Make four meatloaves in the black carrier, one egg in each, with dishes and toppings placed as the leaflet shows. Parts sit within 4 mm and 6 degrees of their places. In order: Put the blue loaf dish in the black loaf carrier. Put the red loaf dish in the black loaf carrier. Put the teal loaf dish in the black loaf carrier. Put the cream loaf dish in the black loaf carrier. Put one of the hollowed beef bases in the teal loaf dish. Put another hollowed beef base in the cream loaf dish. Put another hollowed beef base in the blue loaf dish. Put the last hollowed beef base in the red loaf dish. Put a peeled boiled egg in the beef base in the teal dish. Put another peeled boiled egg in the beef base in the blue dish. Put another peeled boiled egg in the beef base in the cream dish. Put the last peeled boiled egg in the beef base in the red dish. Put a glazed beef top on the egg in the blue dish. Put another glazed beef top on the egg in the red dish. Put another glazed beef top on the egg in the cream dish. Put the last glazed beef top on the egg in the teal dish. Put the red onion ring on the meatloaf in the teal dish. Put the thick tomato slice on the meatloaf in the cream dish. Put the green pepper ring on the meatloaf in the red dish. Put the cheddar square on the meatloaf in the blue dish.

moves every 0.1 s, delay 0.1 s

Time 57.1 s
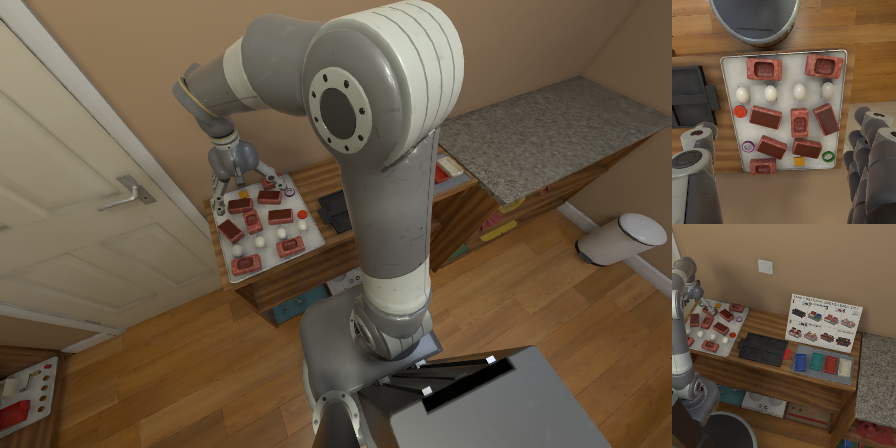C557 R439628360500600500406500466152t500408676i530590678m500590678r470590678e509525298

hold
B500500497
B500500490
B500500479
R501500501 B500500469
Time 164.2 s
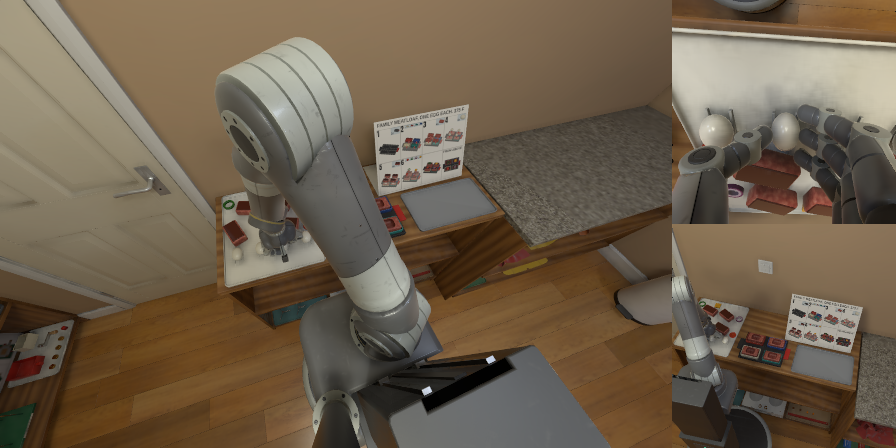C557 R452687352493597523404500471029t500475675i530523677m500528678r470523677e489533303

R501489500496500499500t500505499i500498500r500498500
R504483501495501499500m500492498
R510479503495505499500t500506499i500498500m500491498r500498500
R519478505495509500500
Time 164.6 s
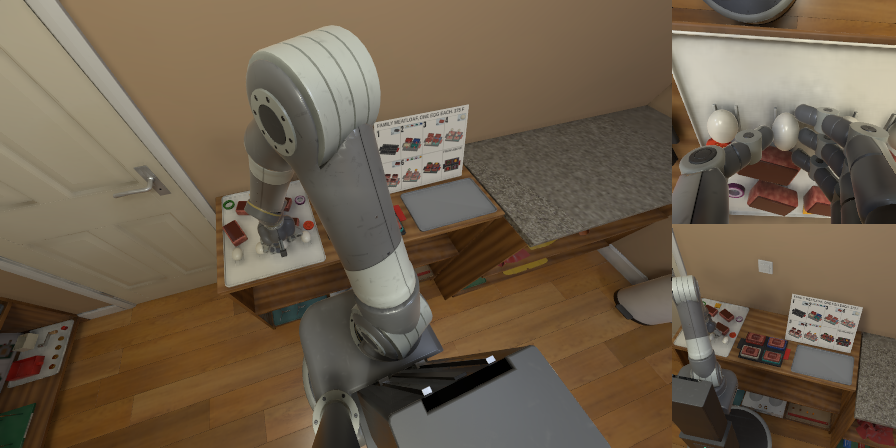C557 R453683352495598517404500472028t500476675i530520677m500527678r470521676e497531305

R527480506495512500500
R535483508495516500500t500506498i500499500m500490497r500499500
R538487509495518500500i500499500r500498500
R538490508495518500500
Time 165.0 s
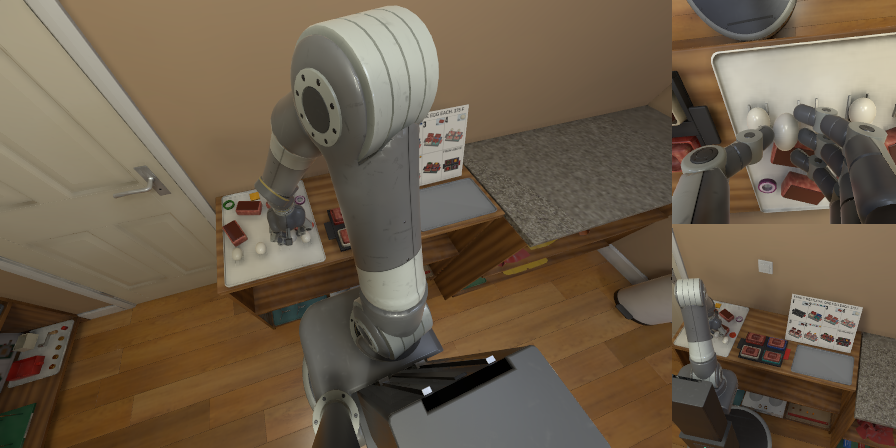C557 R465674355497599511401498490026t500477675i530519677m500526679r470520676e507527302

R539491508495518500500i500499500
R539493509495517499500
R538495509495517499500t500506499
R538496509496518499500
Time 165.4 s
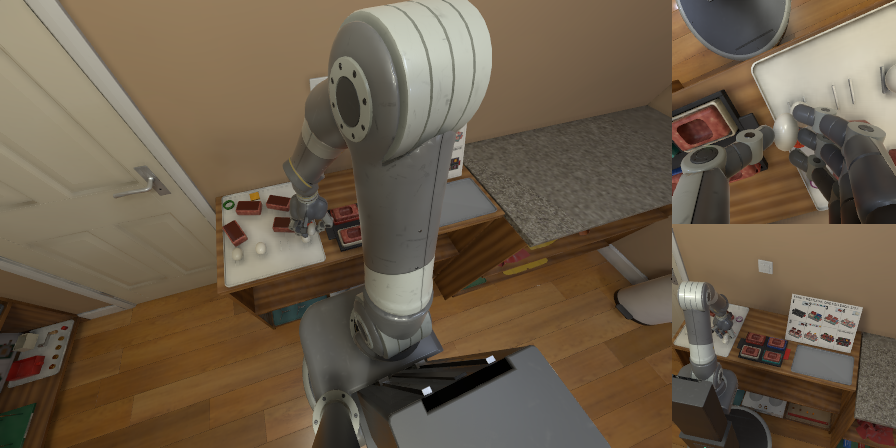C557 R482670358498600504402498517026t500477675i530518677m500526678r470518676e514525300

R539496509498518499500
R538497508499517499500i500499500m500489497
R538498507500517499500t500506498r500499500
R539499508500518499500
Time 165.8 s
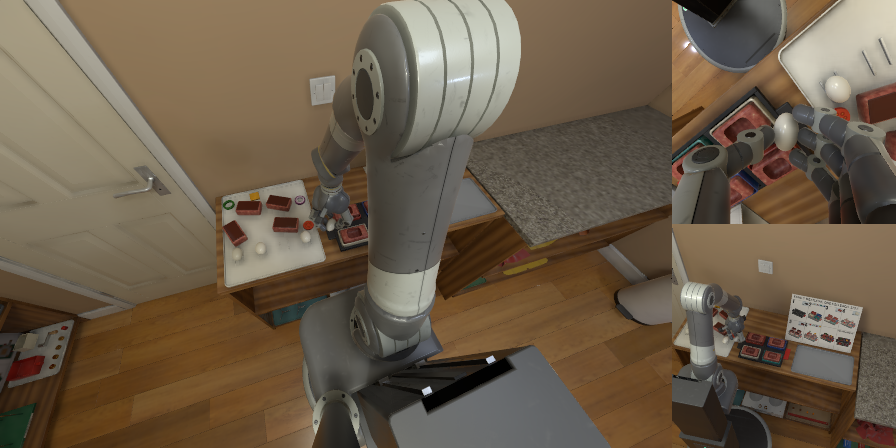C557 R499668362499600500410499544025t500477675i530518677m500526678r470518676e518525300

R539499508500518499500i500499500
R538500508500518499500
R538501508500517500500
R538502508500517500500
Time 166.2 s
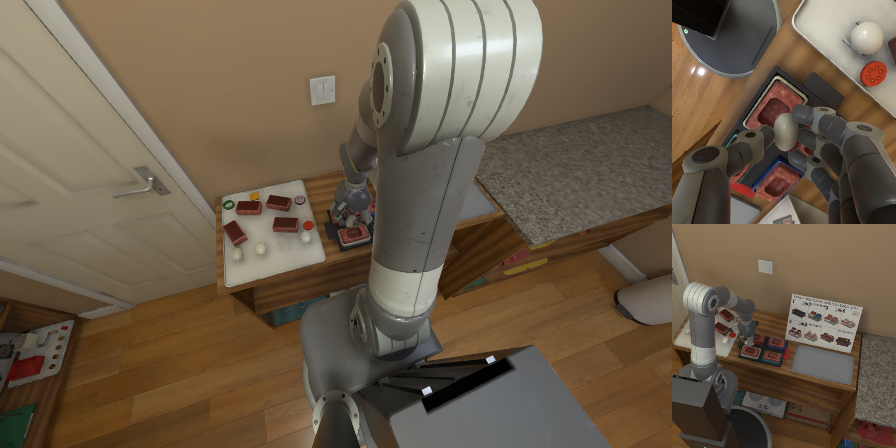C557 R516668365500600500426500567025t500477675i530517677m500526678r470517676e522524300

R539503508500518499500
R538505508500518499500
R537506507500517499500
R534506507500515499500
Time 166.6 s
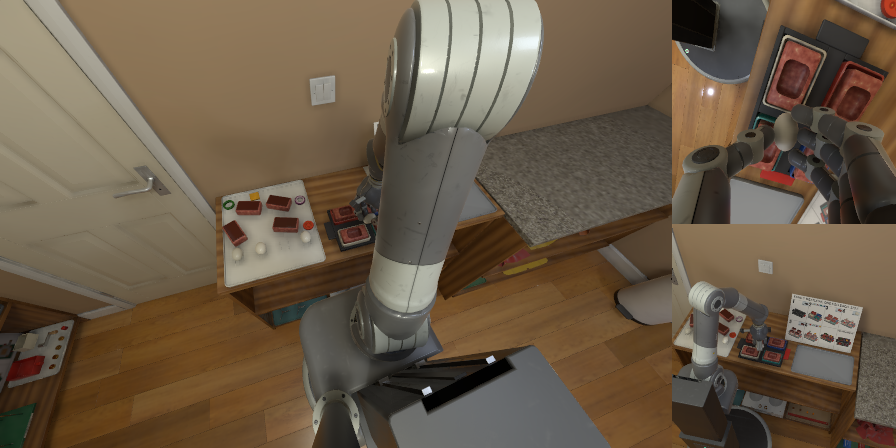C557 R534669368499600500447500585025t500477675i530516677m500525678r470517676e525526304

R529508506500513500500
R524509505500511500500
R519510504500509499500
R512510502501505499500
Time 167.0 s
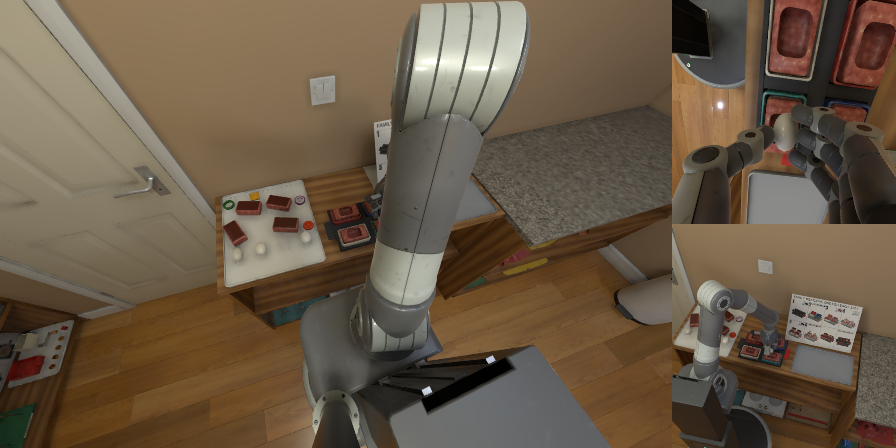C557 R547673371499600499466501594025t500477675i530516677m500525678r470517676e528528311

R506508501501502500500
R502504500500501500500
hold
hold
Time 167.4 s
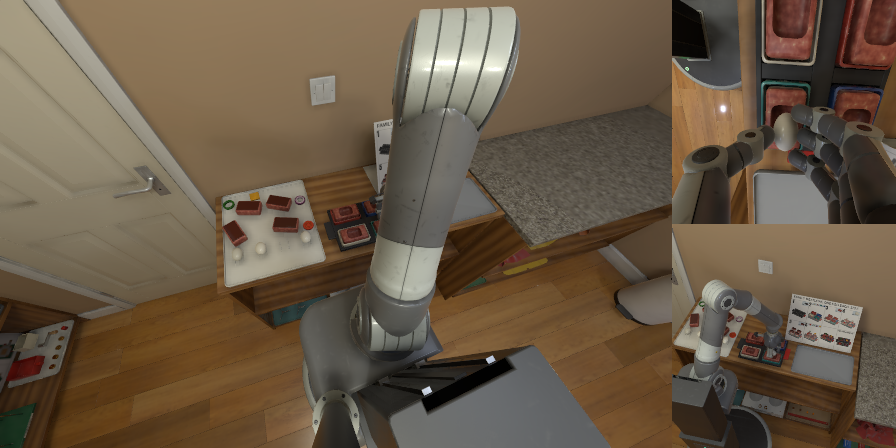C557 R551676372500600499471500596025t500477675i530516677m500525678r470517676e529530315

hold
R500503499501500499500
R500507498
R499510498
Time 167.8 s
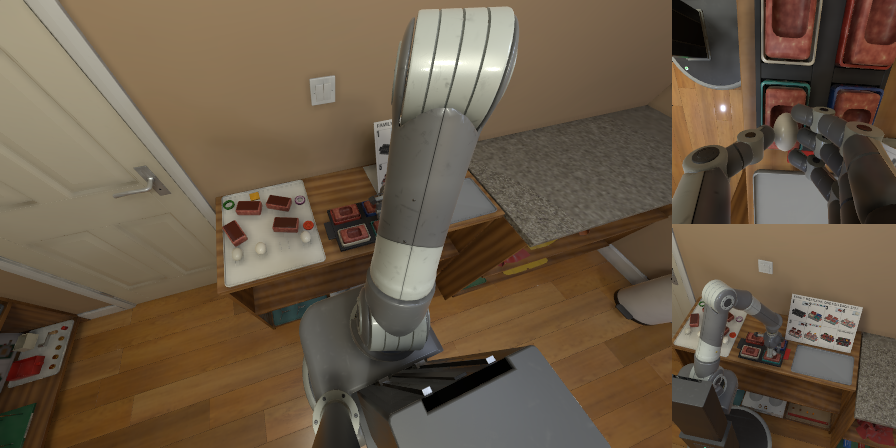C557 R551677372500600500471500596025t500477675i530516677m500525678r470517676e529530315

R500511499
R500509500
R500505500
hold
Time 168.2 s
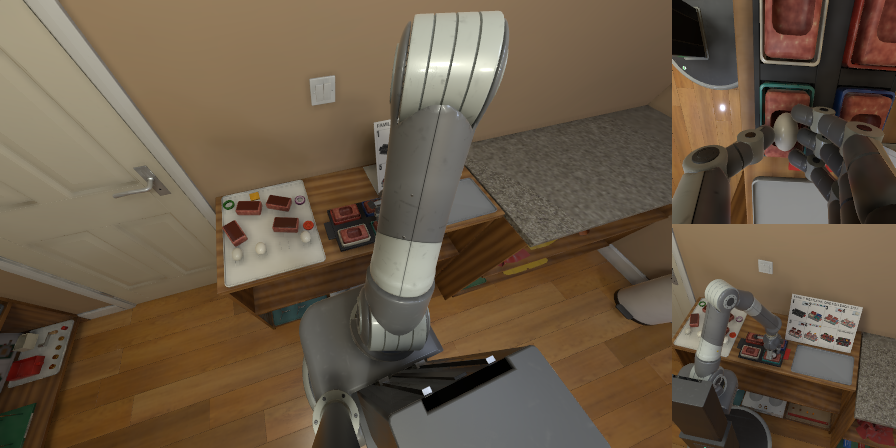C557 R551681371501600500471500596025t500477675i530516677m500525678r470517676e529531318

hold
R500500500
hold
Rt500504499m500491498
R500500500500501500500t500502499m500497499
Rt500499500i500501500m500501500r500501500
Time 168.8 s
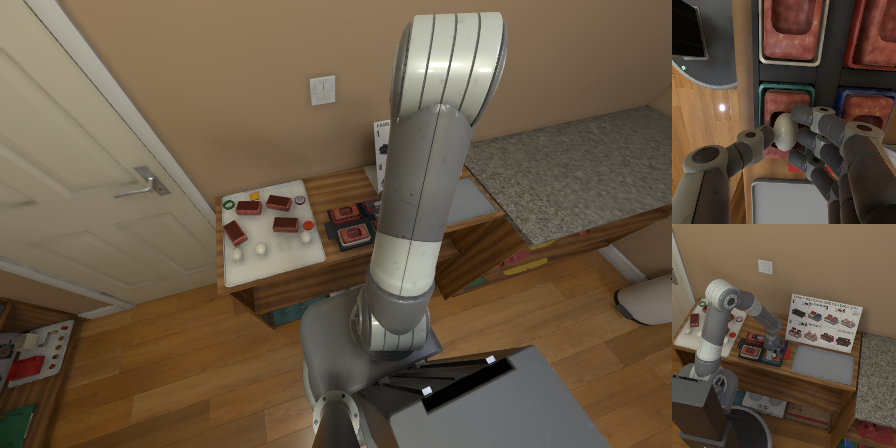C557 R551682371501600500471500596025t500477675i530516677m500525678r470517676e529532319

Rt500498500i500502500m500502500r500502500
hold
hold
hold
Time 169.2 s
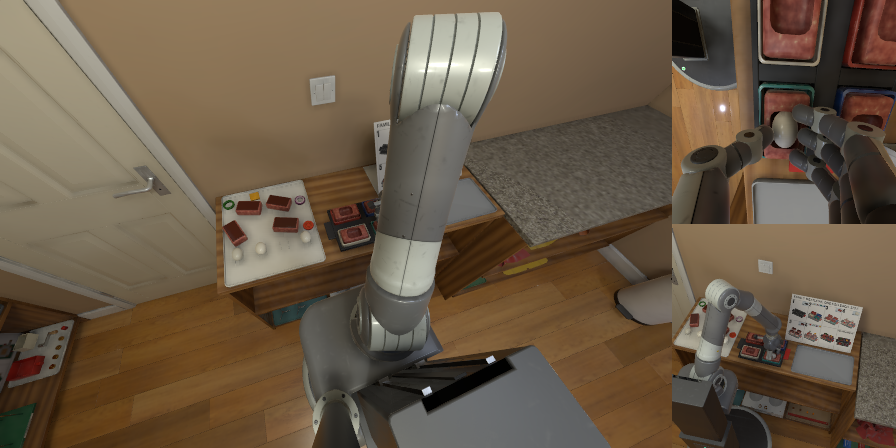C557 R551682371501600500472500596028t500476675i530518677m500527678r470518676e529532319

Rt500497500i500504500m500505500r500504500
R500500500500501500500t500491500i500512501m500511500r500511501
Rt500490500i500513501m500509499r500512501
Rm500504500
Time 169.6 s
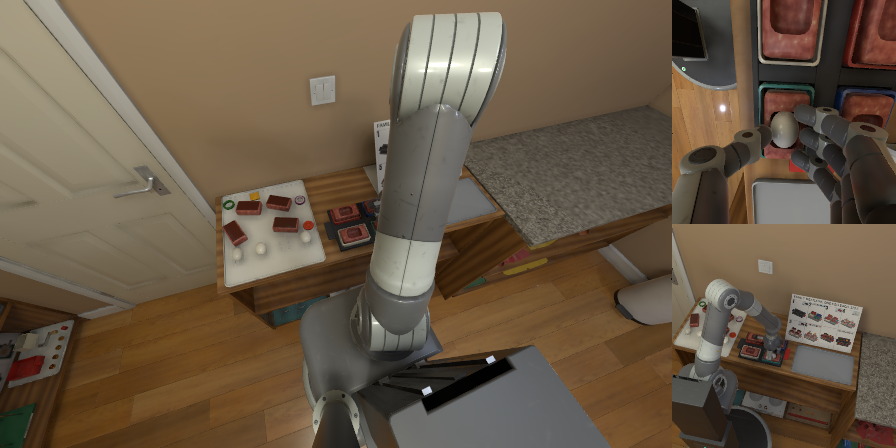C557 R551682371501600500472500596035t500473675i530522677m500531678r470522677e529532319

Rm500498500r500505501
Rt500499500
hold
Ri500501500r500501500
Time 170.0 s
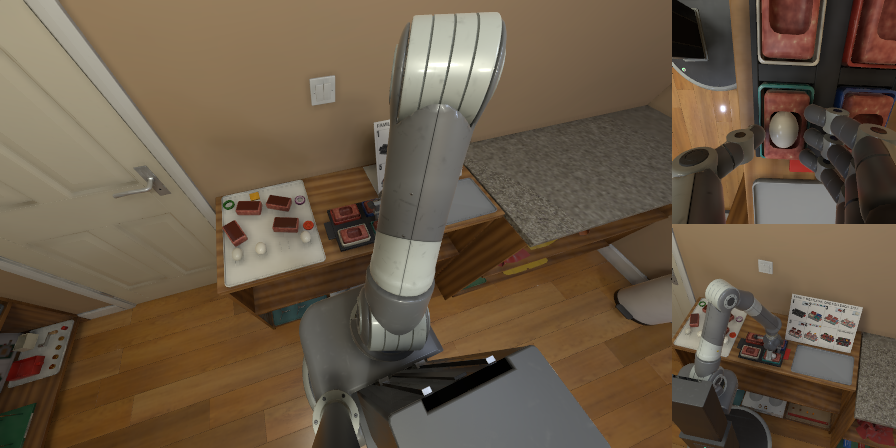C557 R551682371501600500473500596045t500465675i530532678m500534678r470531678e529532319

R500499500
R500493500
R499486500500499500500
R493483499500496500500
R486484498500492500500
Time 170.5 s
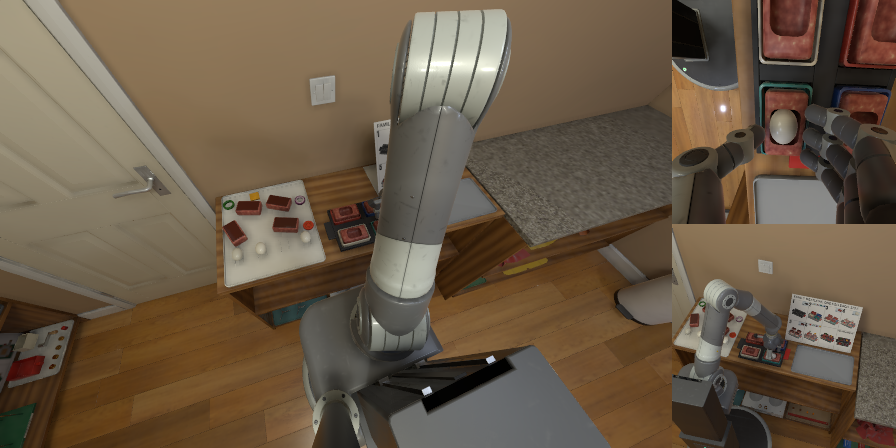C557 R550679371501600500472500596044t500465675i530532678m500533678r470532678e529530316

R479487497499488500500
R475489496499485500500
R473492496500483500500
R471494496500483501500
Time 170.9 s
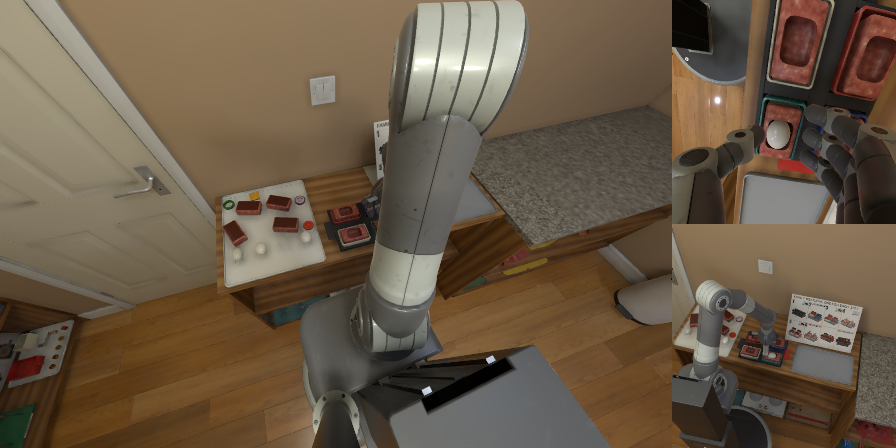C557 R542673370501600500456500590044t500465675i530532678m500533678r470532678e527527309

R471495496499483501500
R471496496500482500500
R471498496500482500500
R470498496500483500500
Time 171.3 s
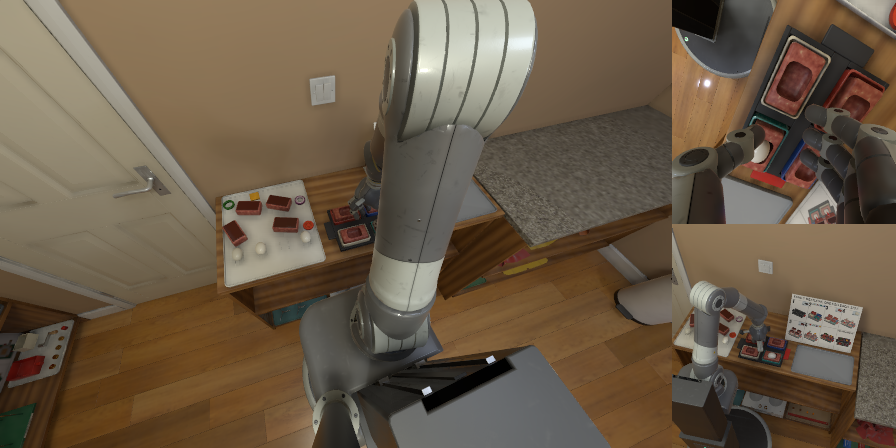C557 R529670368500600500433500574044t500465675i530532678m500533678r470532678e524526304

R471498496500483500500
R471499496500482501500
R471500496499483501500
R471500496499483500500
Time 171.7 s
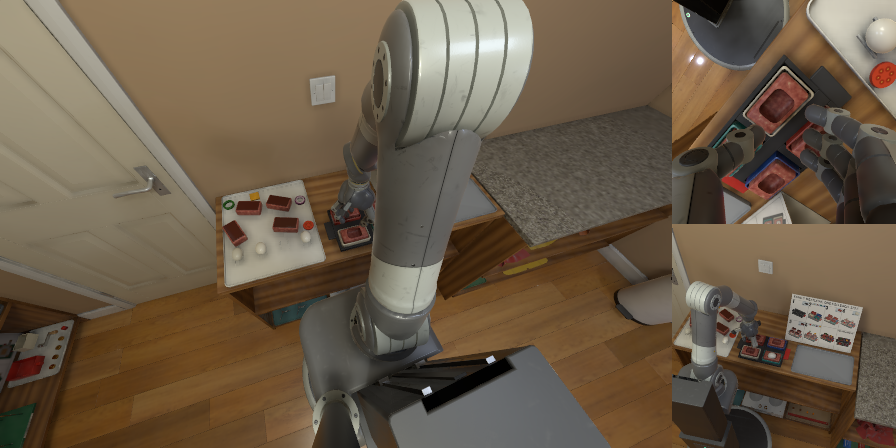C557 R516670367500600500415500553044t500465675i530532678m500533678r470532678e522525303

R471501496500483500500
R471502495500483500500
R471502495500482501500
R470502496500482501500
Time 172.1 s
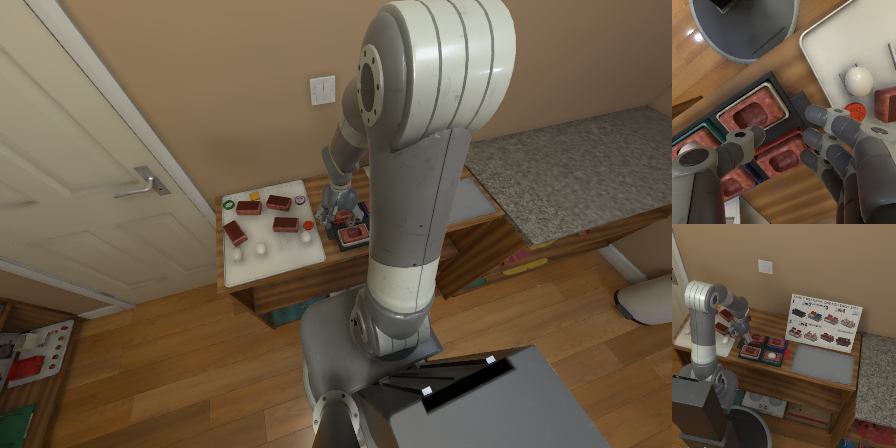C557 R503670365501600500404501529044t500465675i530532678m500533678r470532678e519526303

R471503497500483500500
R471504496500483500500
R471506496500483501500
R471507496500483501500
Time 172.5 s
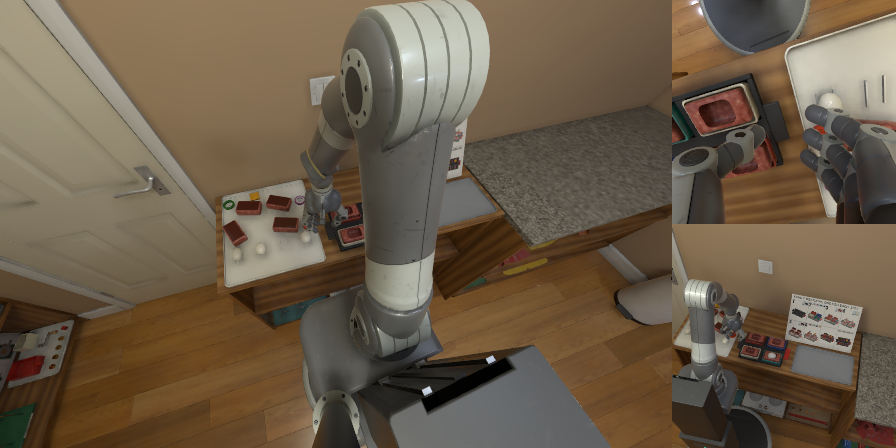C557 R489671363501600500400501502044t500465675i530532678m500533678r470532678e515527305

R473508496500483500500
R475509496500485500500
R479510497500488501500
R484511498500490501500
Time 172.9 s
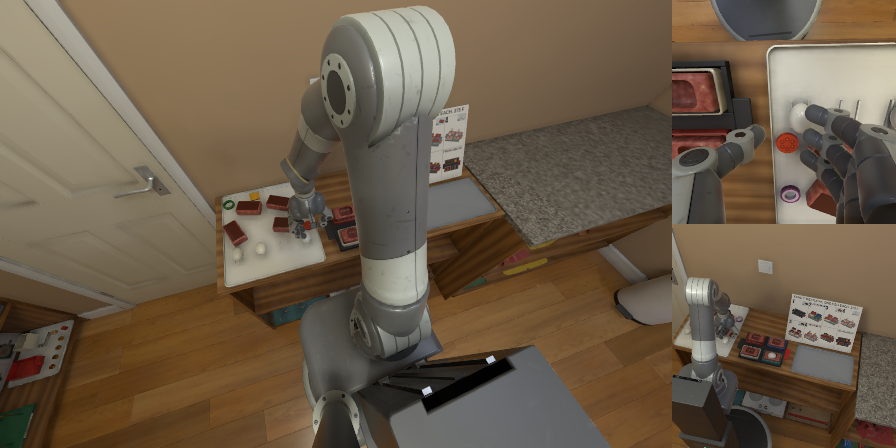C557 R477675361501600500403501476044t500465675i530532678m500533678r470532678e511529310

R489512498500493501500
R494511499500496500500
R498506500
R500502500
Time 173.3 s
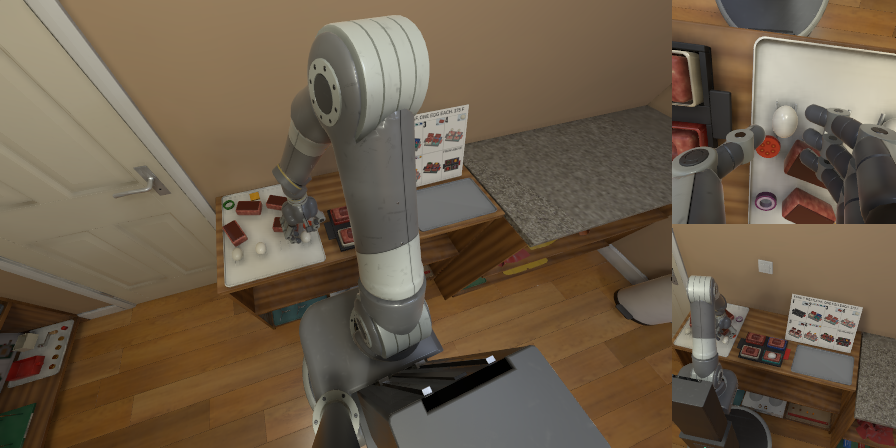C557 R472680360500600500406500466044t500465675i530532678m500533678r470532678e508532314

hold
hold
R500495500500502500500
R500492500500505500500
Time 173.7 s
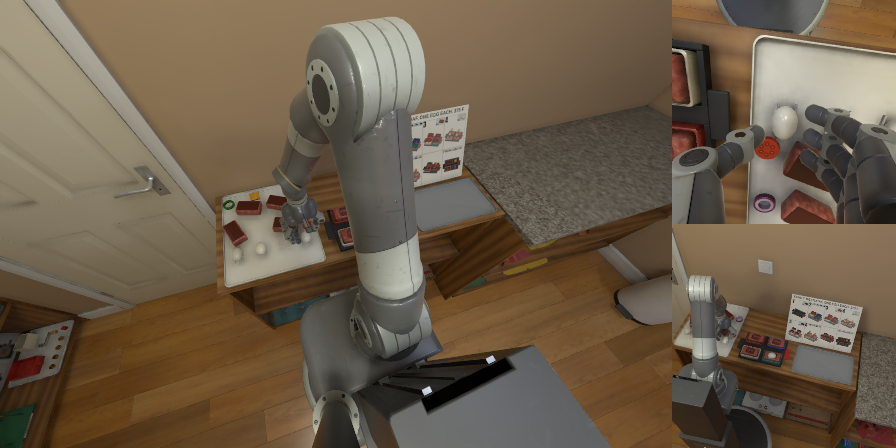C557 R472681360500600500406500465044t500465675i530532678m500533678r470532678e507532315

R500491500500508501500
R500493500500510500500
R500494500500512500500
R500494500500515500500
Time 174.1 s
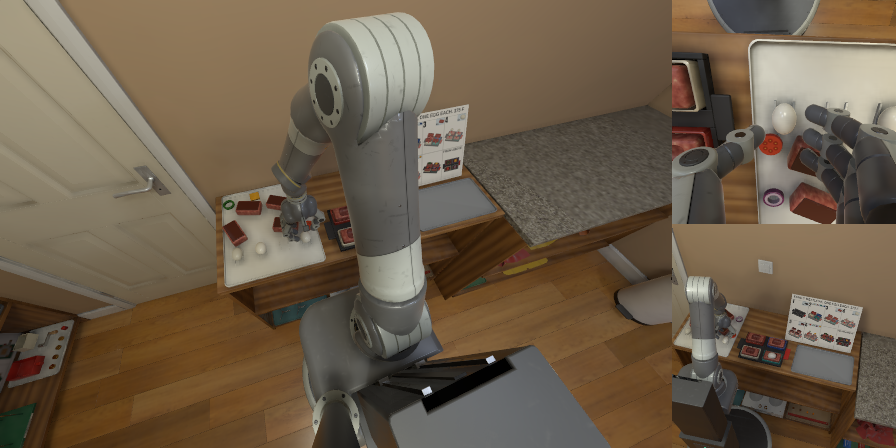C557 R472677361500600500403500476044t500465675i530532678m500533678r470532678e508530312

R501495500500517500500
R500496500500517500500
R499496500500517500500
R500496500500517500500
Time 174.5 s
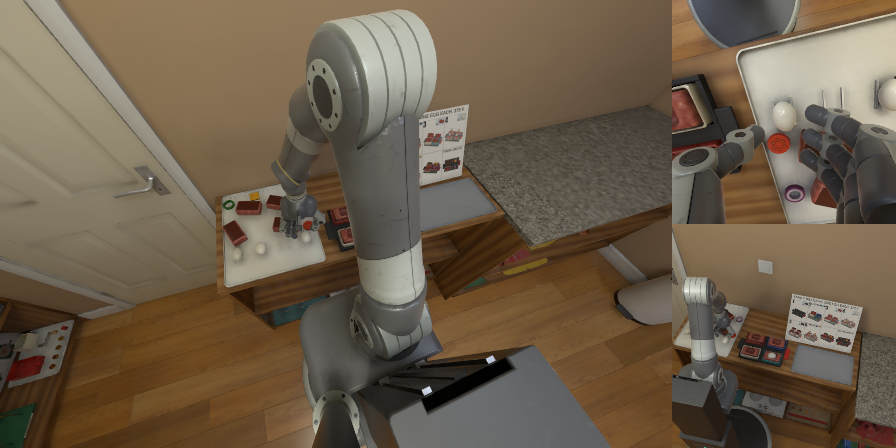C557 R472675360500600500400500501044t500465675i530532678m500533678r470532678e508529309

R500497500500517500500
R500497500500518500500
R500498500500518500500
R500498500500517500500
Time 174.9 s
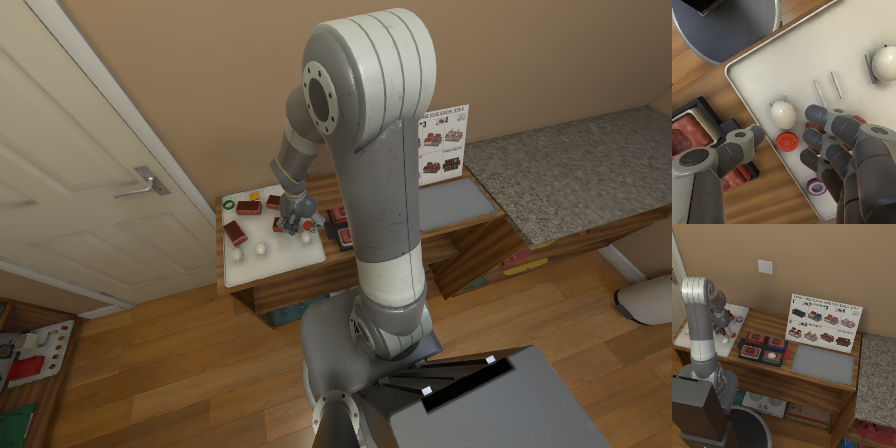C557 R472674361500600500404500528044t500465675i530532678m500533678r470532678e507529308

R501498500500517500500
R500498500500517500500
R500499500500517500500
R500499500500517500500
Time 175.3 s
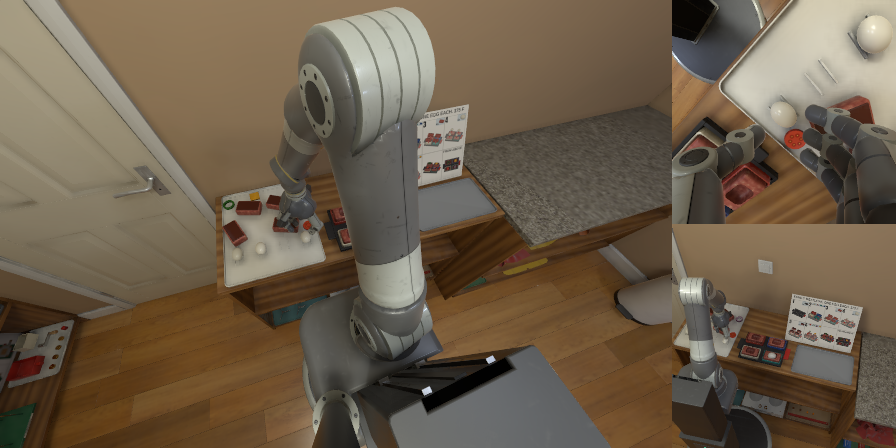C557 R472673360500600500415500553044t500465675i530532678m500533678r470532678e506529306

R500499500500517500500
R500499500500518500500e494500495
R500499500500518500500
R500499499500517500500
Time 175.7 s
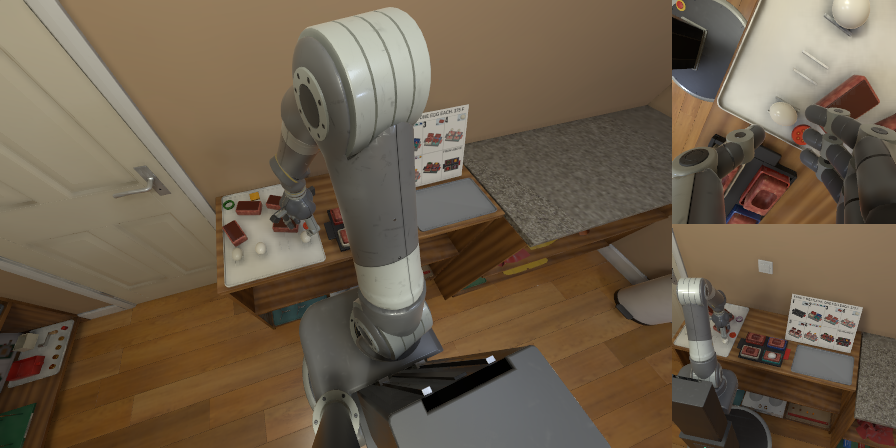C557 R472672361500600500433500574044t500465675i530532678m500533678r470532678e505528305

R500499500500517500500
R500500500500517500500
R500500500500517500500
R500500500500517500500
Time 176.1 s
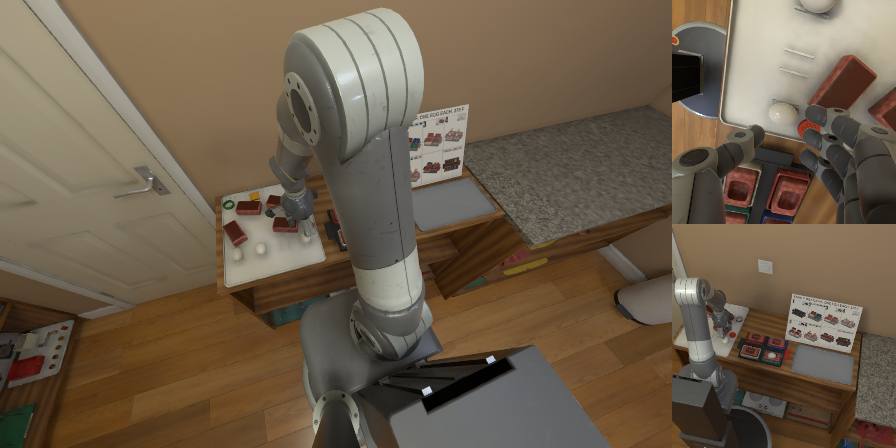C557 R472672361500600500455500589044t500465675i530532678m500533678r470532678e503528304

R500500500500517500500
R500500500500517500500
R500500500500518500500
R501500500500518500500
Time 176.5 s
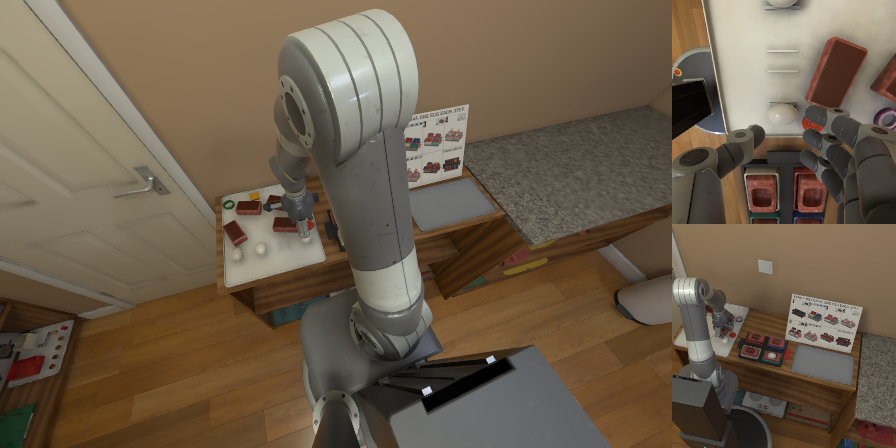C557 R472672360500600500481500598044t500465675i530532678m500533678r470532678e502528303

R500500500500517500500
R500501500500517500500
R500501500500517500500
R500501499500517500500
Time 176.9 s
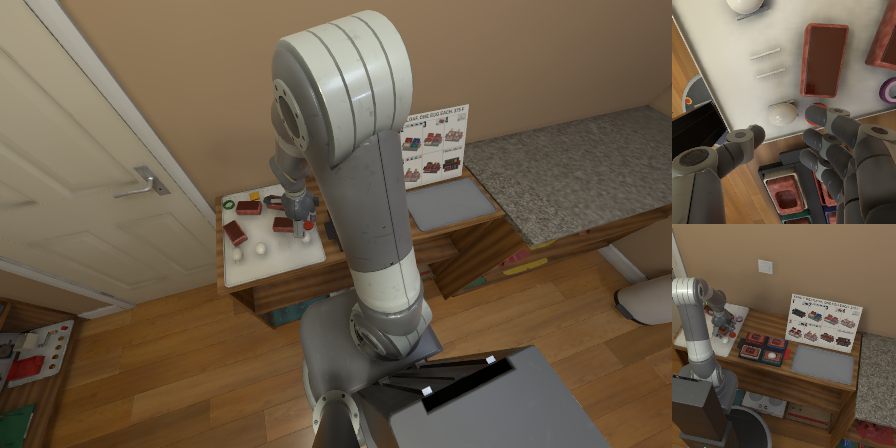C557 R472672361500600500508500600044t500465675i530532678m500533678r470532678e501529303

R500501500500517500500
R500501500500517500500
R500501500500518500500
R500501500500518500500
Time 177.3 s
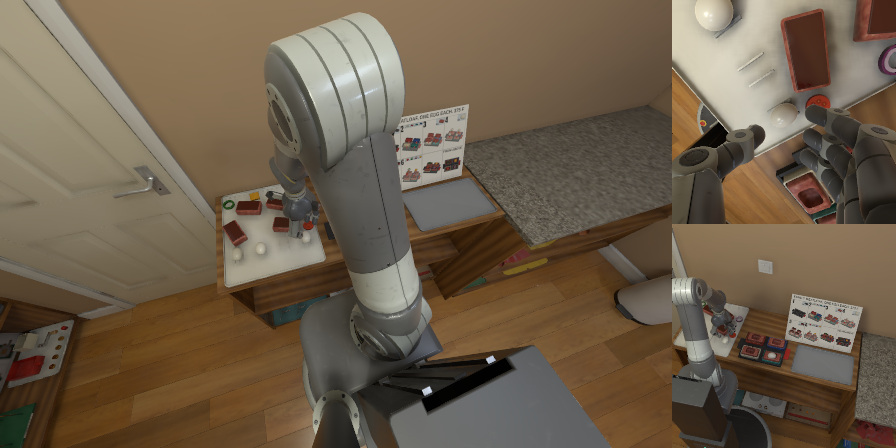C557 R472673360500600500535500594044t500465675i530532678m500533678r470532678e500529302

R500502500500517500500
R500502500500517500500
R500502500500517500500
R500503500500517500500
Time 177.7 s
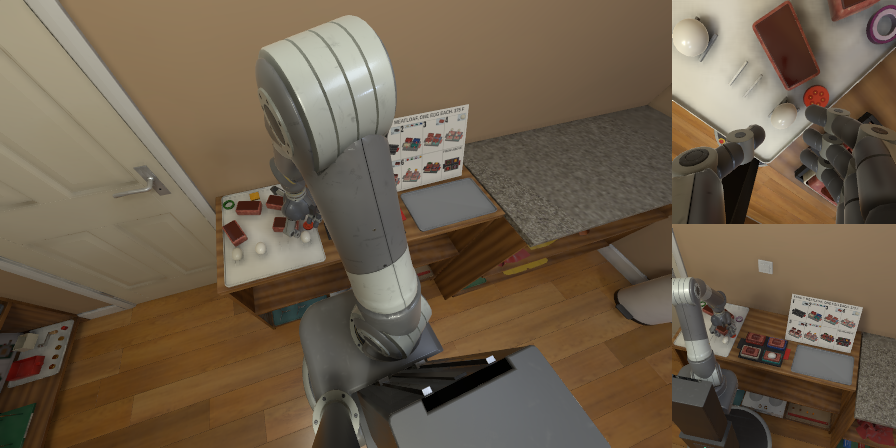C557 R472673360500600500556500583044t500465675i530532678m500533678r470532678e498529302

R500503500500517500500
R500503500501517500500
R500504500501517500500
R500504499500517500500
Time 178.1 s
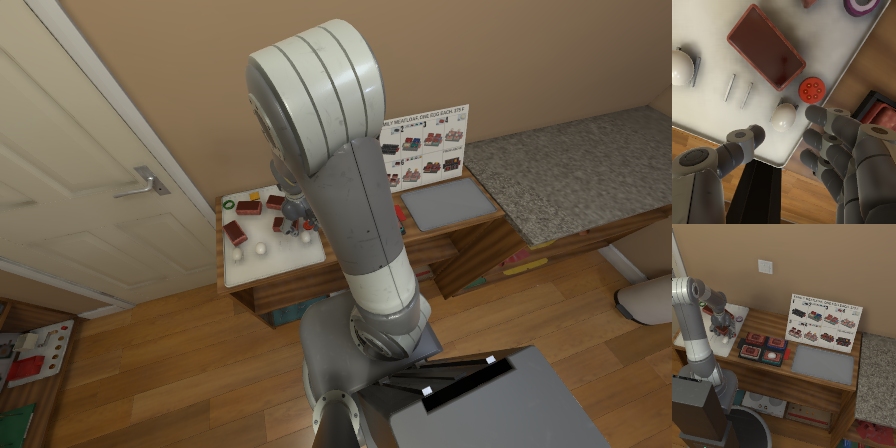C557 R472675360500600500579500562044t500465675i530532678m500533678r470532678e496530301

R500505500500516500500
R501506500500515500500
R501506500500513500500
R500506500500510500500
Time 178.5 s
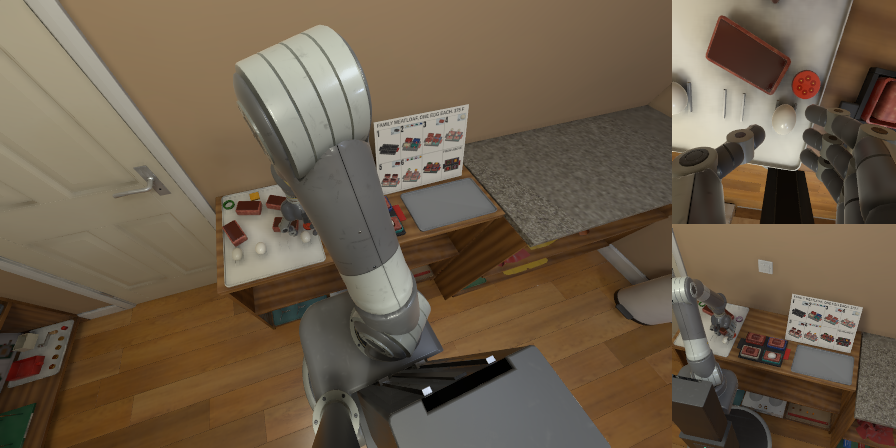C557 R472677360500600500592500540044t500465675i530532678m500533678r470532678e493531302

R500507500500507500500
R500508500500504500500
R500505500500502500500
hold
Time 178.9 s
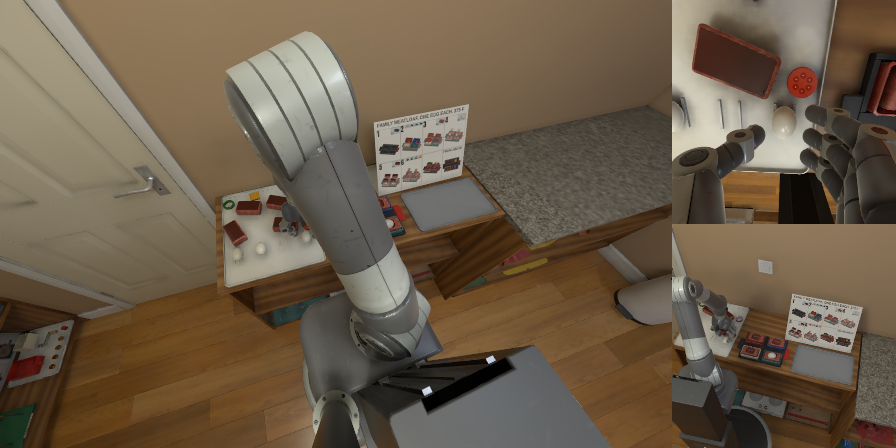C557 R472680360500600500596500529044t500465675i530532678m500533678r470532678e490533303

hold
R500504500
R500509500
R500512500
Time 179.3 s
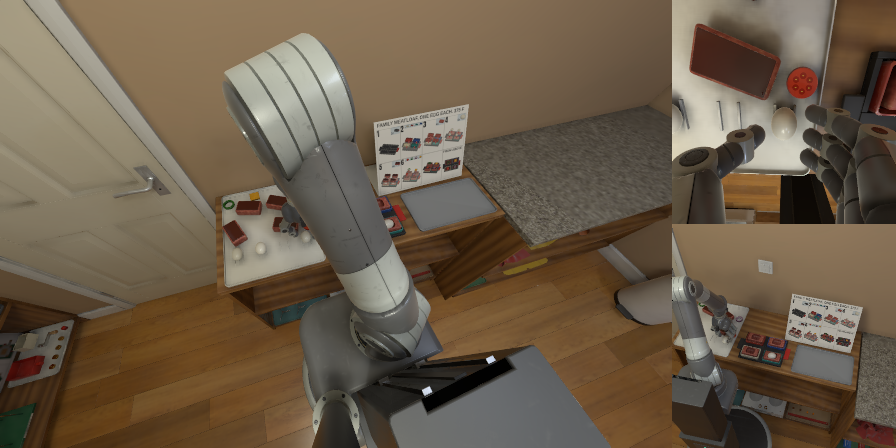C557 R471681361500600500596500528044t500465675i530532678m500533678r470532678e489533304

R500513500
R500510500
R500506500
hold
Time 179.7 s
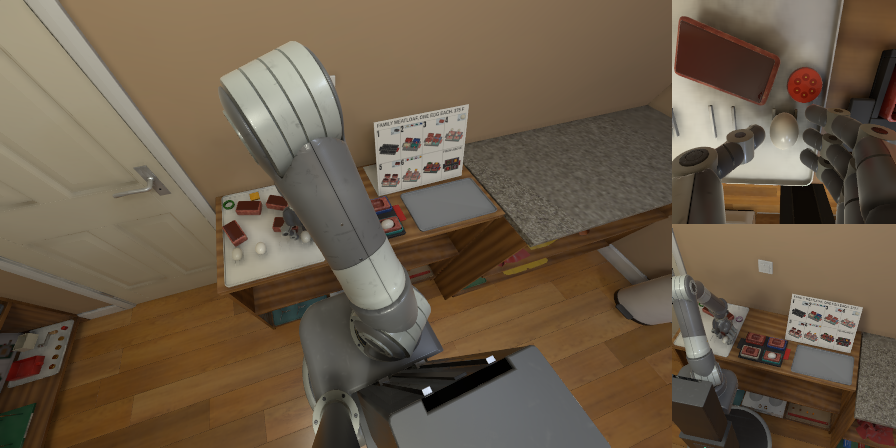C557 R472687360500600500596500528044t500465675i530532678m500533678r470532678e487536307

hold
hold
Rt500508500i500492500m500491500r500492500
Rt500511500i500489500m500488500r500489500
Rt500511500i500489500m500488500r500489500
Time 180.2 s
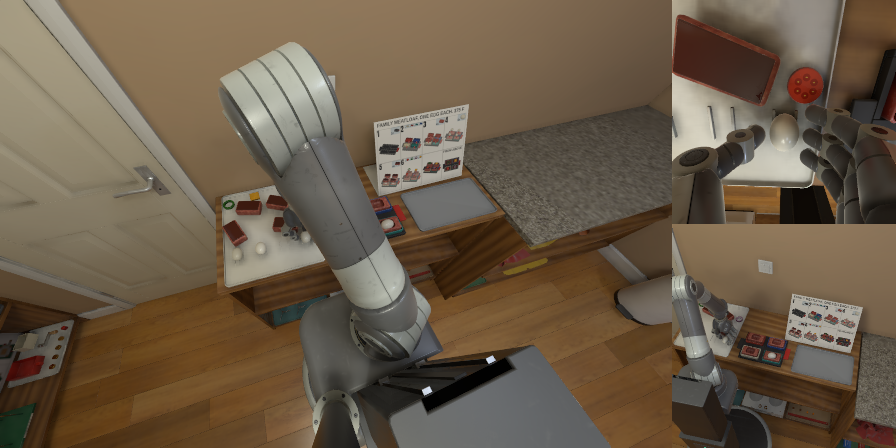C557 R472687360500600500596500528042t500466675i530531678m500532678r470531678e487536307

Rt500499500i500501500m500500499r500501500
Rt500501498i500503499m500499498r500503499
Rt500505497i500502499m500497497r500502499
Rt500507497r500499499
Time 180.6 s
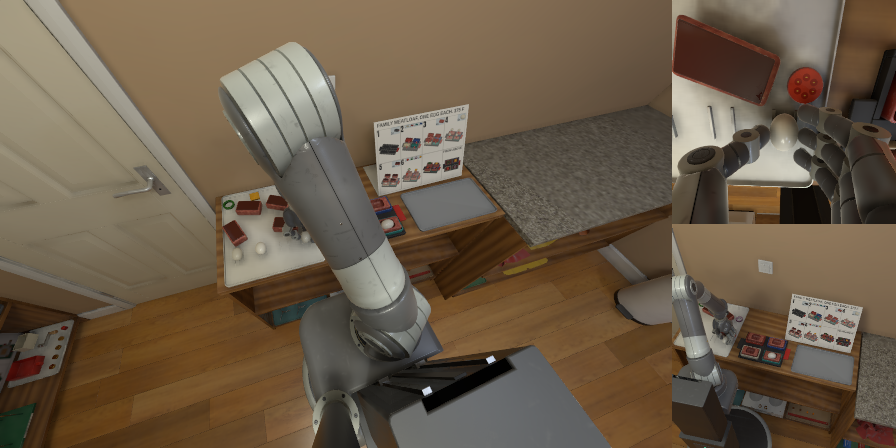C557 R472687360500600500596500528032t500471676i530525678m500527678r470525678e487536307

R500499500t500507498i500497499m500495499r500497499
R500497500i500497500r500497500
R501494500m500494499
R502489500m500492498r500498500
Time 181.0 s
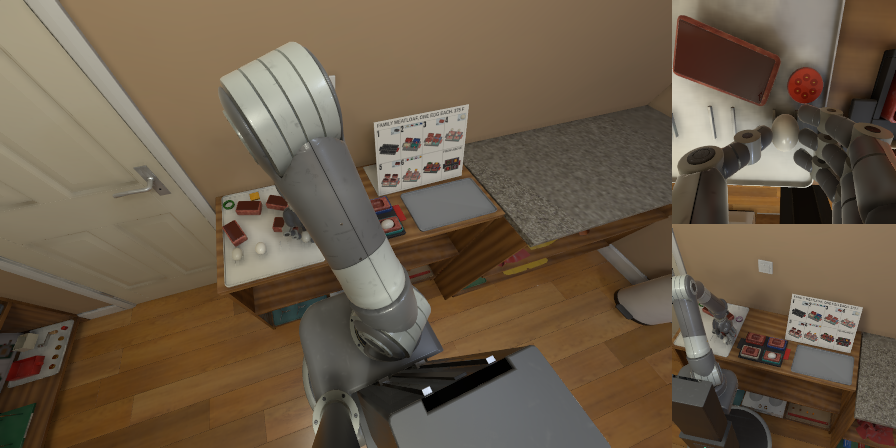C557 R471687360500600500596500528028t500475674i530524677m500527678r470523677e487536307

R503483501500498500500i500498500
R508479504500495500500
R515478508500491500500t500505500r500499500
R521480511500487500500m500493499
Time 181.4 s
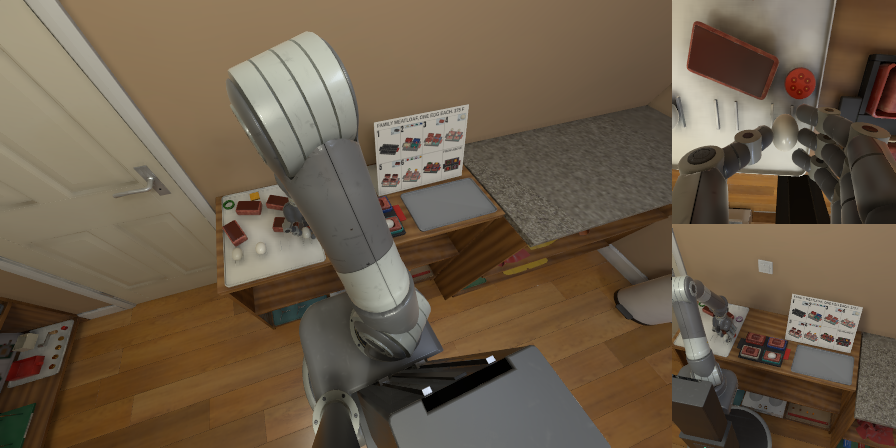C557 R473680361500600500595500532027t500476674i530521677m500526678r470522677e492532303

R525484513500484500500t500505499r500499500
R527487514499482499500t500506499i500499500m500492499r500498500
R528489514500482499500t500506498i500498500m500491498
R528492514500482500500r500498500
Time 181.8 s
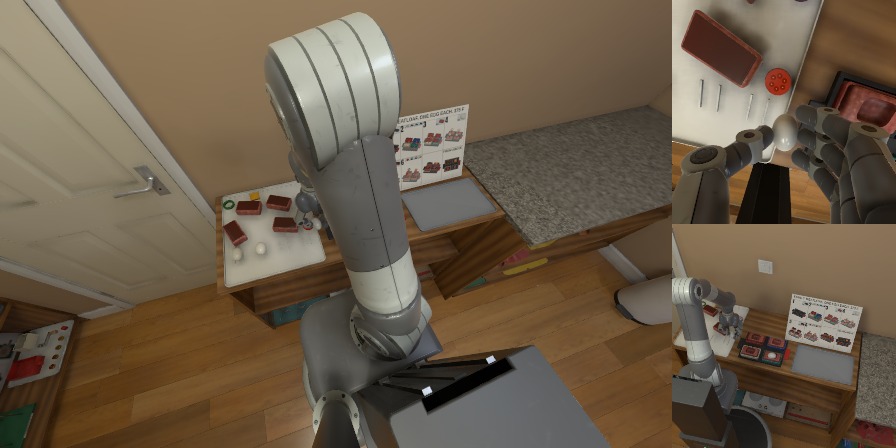C557 R484672367500600500585500553026t500476675i530521677m500526678r470521677e500529303

R528494514500482500500t500506498i500498500m500490497r500498500
R528495514500483499500
R527495514500483499500
R527496514500483500500t500507498
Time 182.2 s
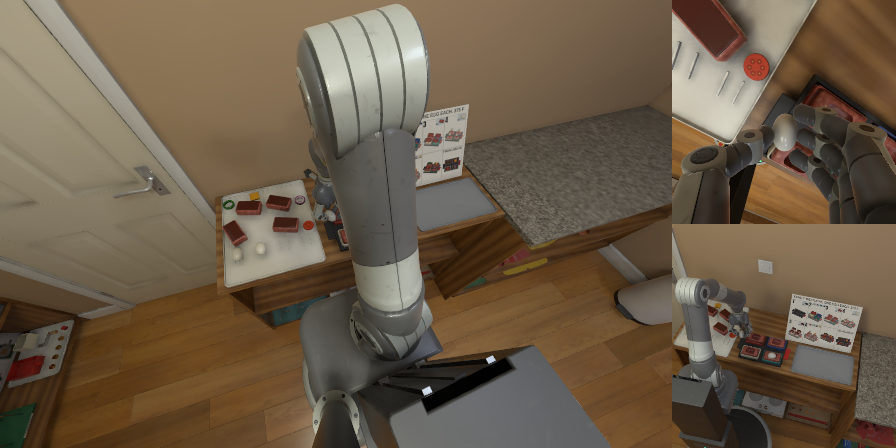C557 R497669373500600500567500574025t500477675i530519677m500525678r470519677e506528305

R528498514500483500500m500491498
R528499514500482499500
R527499514500482499500i500499500m500490498r500499500
R527499514500483500500
